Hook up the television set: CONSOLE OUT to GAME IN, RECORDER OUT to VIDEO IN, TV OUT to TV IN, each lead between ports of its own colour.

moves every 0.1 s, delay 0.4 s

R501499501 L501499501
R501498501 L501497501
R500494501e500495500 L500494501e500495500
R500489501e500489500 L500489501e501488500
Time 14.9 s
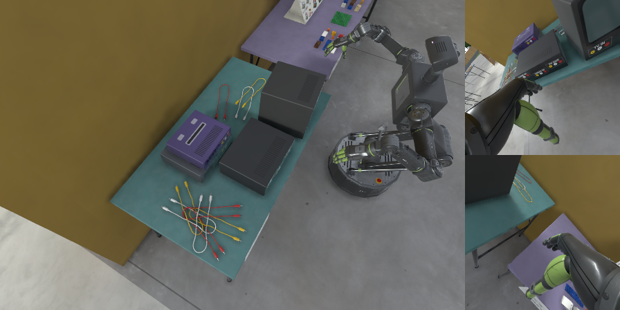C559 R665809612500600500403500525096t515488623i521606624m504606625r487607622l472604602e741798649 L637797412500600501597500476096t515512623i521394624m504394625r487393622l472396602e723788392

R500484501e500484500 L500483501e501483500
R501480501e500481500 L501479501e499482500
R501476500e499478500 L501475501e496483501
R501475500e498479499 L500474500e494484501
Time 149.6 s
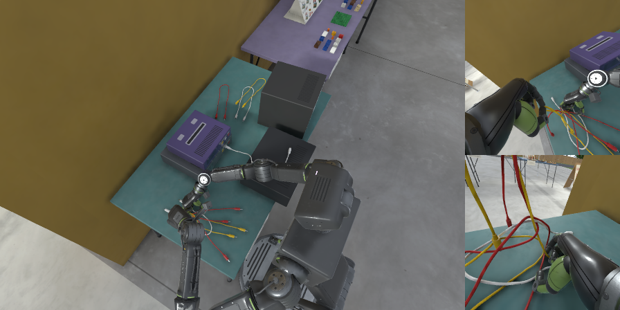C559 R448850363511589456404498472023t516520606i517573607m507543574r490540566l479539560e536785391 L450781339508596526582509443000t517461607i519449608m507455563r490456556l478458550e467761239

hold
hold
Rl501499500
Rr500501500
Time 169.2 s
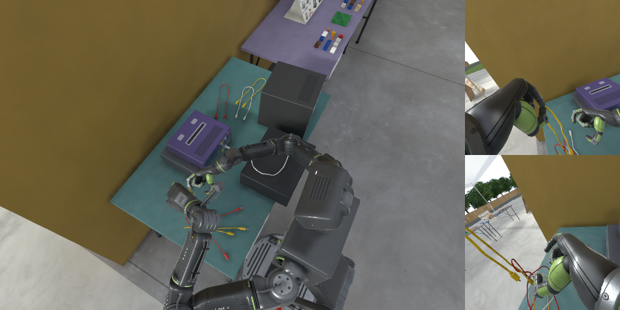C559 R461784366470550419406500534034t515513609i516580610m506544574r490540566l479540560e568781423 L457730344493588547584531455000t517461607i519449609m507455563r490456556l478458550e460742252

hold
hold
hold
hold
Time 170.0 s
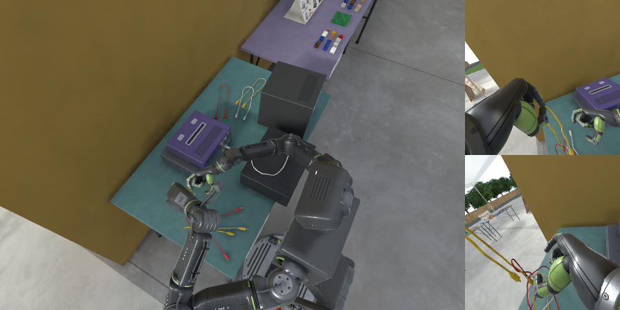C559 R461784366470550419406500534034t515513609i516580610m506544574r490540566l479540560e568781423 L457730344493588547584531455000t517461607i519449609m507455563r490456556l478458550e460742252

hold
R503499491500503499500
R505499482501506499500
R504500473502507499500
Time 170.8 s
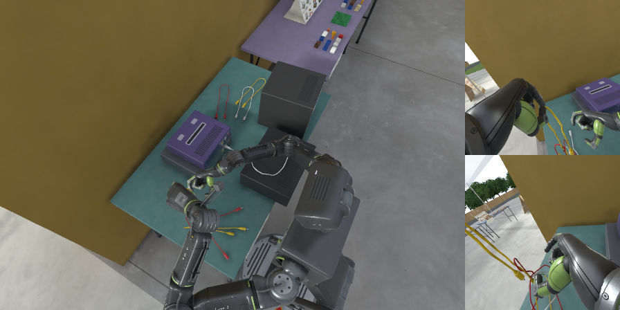C559 R462785361466551421408500539034t515513609i516580610m506544574r490540566l479540560e566785419 L457730344493588546584530455000t517461607i519449609m507455563r490456556l478458550e460742252

R487500476500506500500
R487501482500505500500
R489501487500503500500
R492501492500502500500
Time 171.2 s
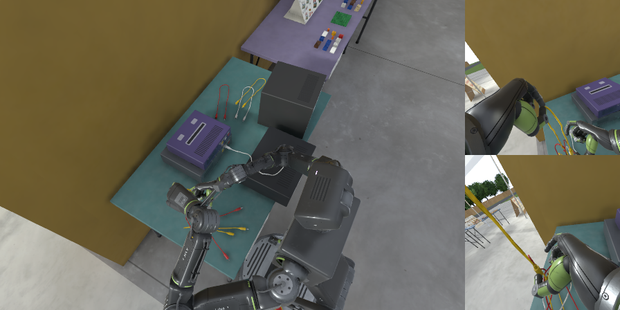C559 R459785347458553426413501550034t515513609i516580610m506544574r490540566l479540560e559792408 L456730343493588547584531455000t517461607i519449609m507455563r490456556l478458550e460742252

R494499495500502501500
R497499497
hold
hold
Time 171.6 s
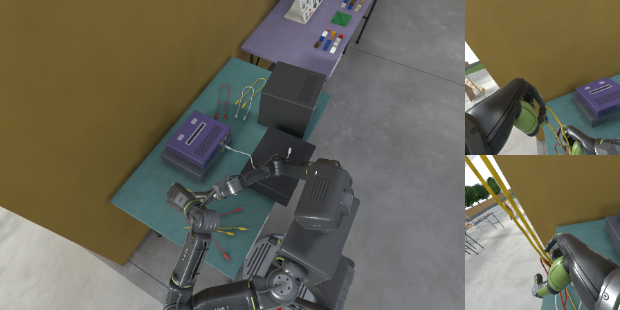C559 R454786340454553429417501555034t515513609i516580610m506544574r490540566l479540560e554794401 L456730343493588547584530455000t517461607i519449609m507455563r490456556l478458550e460742252

hold
hold
hold
hold
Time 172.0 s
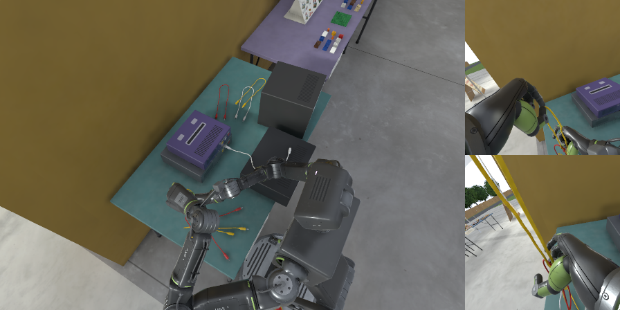C559 R452786339452553430418501557034t515513609i516580610m506544574r490540566l479540560e552795399 L456730343493588547584531455000t517461607i519449609m507455563r490456556l478458550e460742252

R502499502
hold
hold
hold
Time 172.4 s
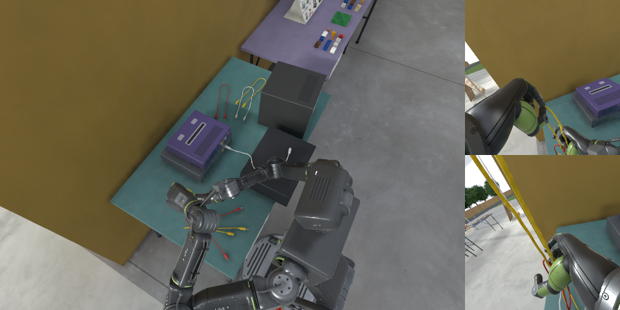C559 R452786339452553430418501557034t515513609i516580610m506544574r490540566l479540560e552795399 L456730343493588547584531455000t517461607i519449609m507455563r490456556l478458550e460742252

hold
hold
hold
hold
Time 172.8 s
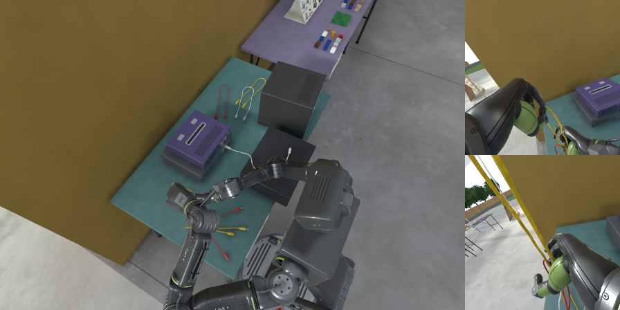C559 R452786339452553430418500557034t515513609i516580610m506544574r490540566l479540560e552795399 L456730343493588547584531455000t517461607i519449609m507455563r490456556l478458550e460742252

hold
hold
hold
hold
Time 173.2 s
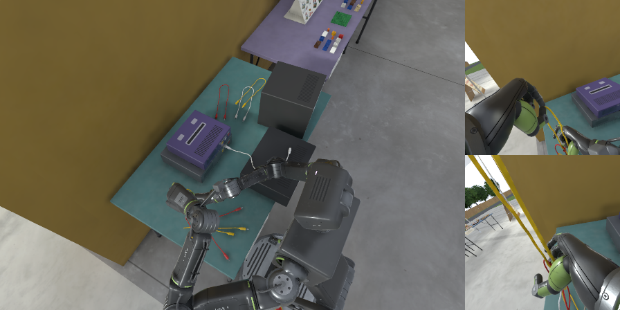C559 R452786339452553430418501557034t515513609i516580610m506544574r490540566l479540560e552795399 L456730343493588547584531455000t517461607i519449609m507455563r490456556l478458550e460742252

hold
hold
hold
hold
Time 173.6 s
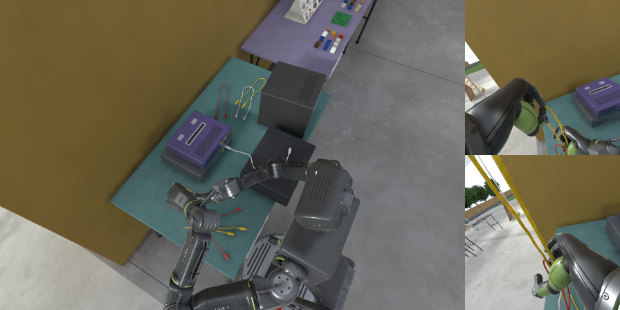C559 R452786339452553430418500557034t515513609i516580610m506544574r490540566l479540560e552795399 L456730343493588547584531455000t517461607i519449609m507455563r490456556l478458550e460742252

hold
hold
hold
hold
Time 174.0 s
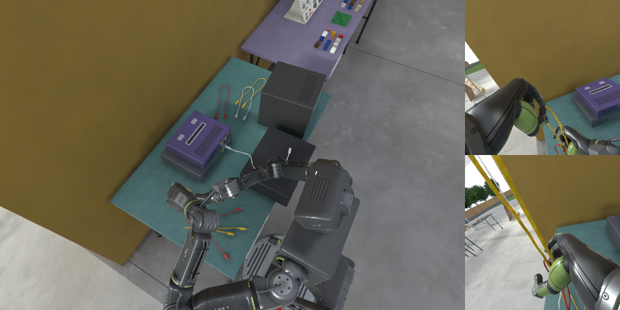C559 R452786339452553430418500557034t515513609i516580610m506544574r490540566l479540560e552795399 L456730343493588547584531455000t517461607i519449609m507455563r490456556l478458550e460742252

hold
hold
hold
hold
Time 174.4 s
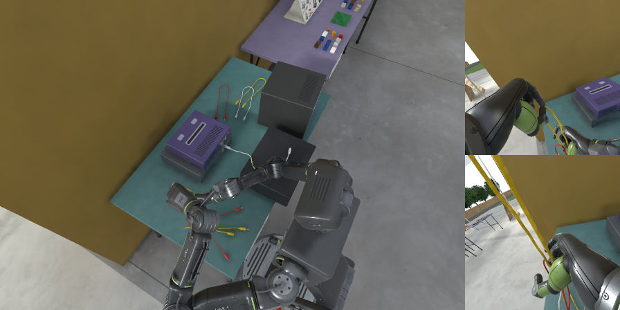C559 R452786339452553430418500557034t515513609i516580610m506544574r490540566l479540560e552795399 L456730343493588547584531455000t517461607i519449609m507455563r490456556l478458550e460742252

hold
hold
Rt500502498i500498497
Rt501506497i501495497
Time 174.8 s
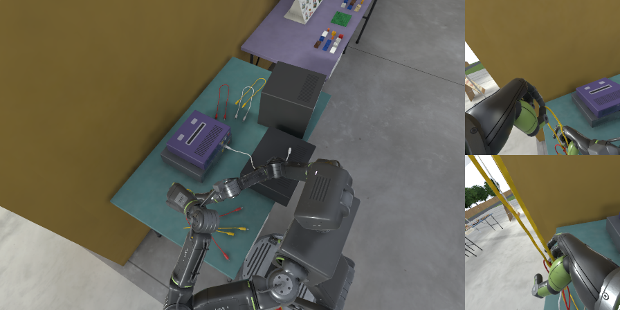C559 R452786339452553430418500557034t515513609i516580610m506544574r490540566l479540560e552795399 L456730343493588547584531455000t517461607i519449609m507455563r490456556l478458550e460742252

hold
Rt501504499i501496500
Rt501505500i501495500
Ri500495500
